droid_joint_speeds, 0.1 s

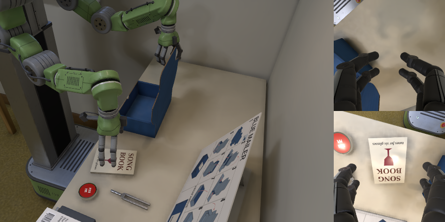R joints 18 -24 72 62 56 -143 -67, 441 -316 92, -1 0 -100, -26 97 1, 126, tips 18 -71 147, 18 72 146, -18 72 146, -18 -72 146. L joints 0 -21 70 69 61 -149 -64, 481 200 134, 9 0 -100, 56 83 5, 40, tips 18 28 146, 18 -28 146, -18 -28 146, -18 28 147. Torso joints 686. Base. Camera 755 -853 802, -18 72 -67, 95 30 6

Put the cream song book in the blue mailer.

[-0.01, 0.01, -0.02, -0.01, -0.02, 0.03, -0.01, 0.00, 0.000, 0.000, 0.000, 0.000, 0.000, 0.000, 0.000, 0.000, 0.000, 0.000, 0.000, 0.000, 0.00, 0.01, 0.00, -0.01, 0.00, 0.00, 0.00, 0.68, 0.000, 0.000, 0.000, 0.000, 0.000, 0.000, 0.000, 0.000, 0.000, 0.000, 0.000, 0.000, 0.000, 0.000, 0.000, 0.00]
